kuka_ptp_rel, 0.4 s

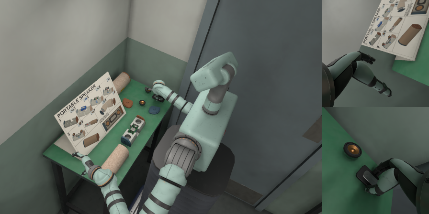R joints 4 14 9 96 15 -114 116, 360 -451 12, 0 0 -100, 2 -100 0, 37, tips 13 13 104, 17 62 105, 4 63 105. L joints -3 60 -27 119 -10 -31 59, 435 299 134, 61 8 -79, -73 45 -51, 81, tips 13 10 103, 18 -89 104, 3 -89 105. Torso joints 356. Base. Camera -11 800 1263, 18 -67 -72, -89 -43 18

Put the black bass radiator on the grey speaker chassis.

R: PTP_REL {A1 -0.19, A2 -0.63, A3 0.02, A4 5.65, A5 2.10, A6 -5.04, A7 -1.23}
R: GRIP(22.7)
L: PTP_REL {A1 -0.15, A2 0.05, A3 0.13, A4 0.00, A5 -0.10, A6 0.16, A7 0.05}
